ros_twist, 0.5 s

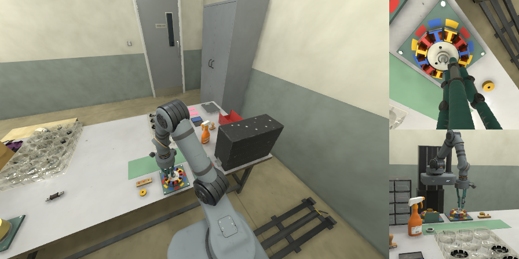R 490 122 81, 0 0 -100, -100 0 0, 20. Base. Camera 19 136 821, 71 -28 -64, -37 -93 0

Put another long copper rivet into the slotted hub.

twist: {linear: {x: 0.070, y: 0.200, z: 0.014}, angular: {x: 0.00, y: 0.00, z: 0.00}}
gripper: {position: 0.024}
cmd_vel: {linear: {x: 0.000, y: 0.000}, angular: {z: 0.000}}
